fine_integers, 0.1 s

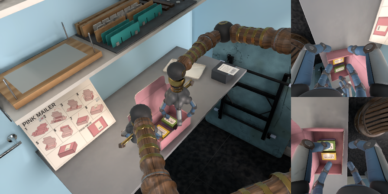R 609 -147 1028, 0 0 -100, -27 96 0, 87, tips 0 -53 179, 53 0 178, 0 54 179, -53 1 179. L 742 46 1056, 21 -31 -93, 96 25 13, 79, tips 0 50 179, 50 0 179, 0 -49 179, -49 0 179. Base. Camera 426 672 1940, 29 -68 -67, -95 -28 -13
60851,-14700,102779,-4214,31118,36,8712,0,-5317,17857,5318,-38,17844,-9,5355,17859,-5323,57,17852,74235,4561,105593,17200,21701,-1692,7931,0,4952,17871,4956,21,17892,-12,-4939,17854,-4919,37,17868,0,0,0

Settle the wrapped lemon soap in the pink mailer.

60800,-14977,102838,-3664,31087,123,8622,0,-5220,17855,5251,-54,17834,-5,5262,17858,-5230,3,17850,73810,3962,105500,17314,21843,-1617,7842,0,4857,17870,4813,20,17889,-13,-4845,17851,-4825,37,17865,2,-10,2
